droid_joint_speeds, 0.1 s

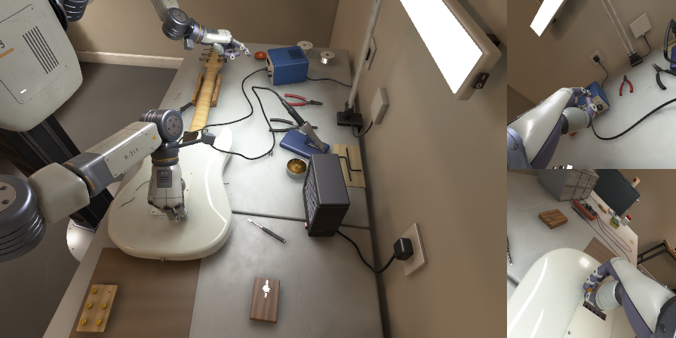R joints 82 22 -102 101 62 -109 152, 507 -120 81, 1 1 -100, 33 -95 -1, 2, tips 13 37 124, 24 52 125, 6 57 125, -10 43 56, -22 42 51. L joints 46 98 -77 135 4 -64 106, 430 465 137, 32 20 -93, -79 -48 -37, 0, tips 33 -78 94, 29 -110 121, 5 -40 64, -10 -37 59, -22 -37 54. Torso joints 641. Base. Camera 791 -405 716, -19 58 -79, 95 31 0

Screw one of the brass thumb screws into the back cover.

[0.00, -0.02, 0.00, -0.01, 0.01, 0.00, 0.00, 1.00, 0.000, 0.000, 0.000, 0.000, 0.000, 0.000, 0.000, 0.000, 0.000, 0.000, 0.000, 0.000, 0.000, 0.000, 0.000, 0.00, 0.00, -0.01, -0.02, -0.01, 0.03, 0.01, 1.00, 0.000, 0.000, 0.000, 0.000, 0.000, 0.000, 0.000, 0.000, 0.000, 0.000, 0.000, 0.000, 0.000, 0.000, 0.000, 0.001, 0.000, 0.000, 0.00]
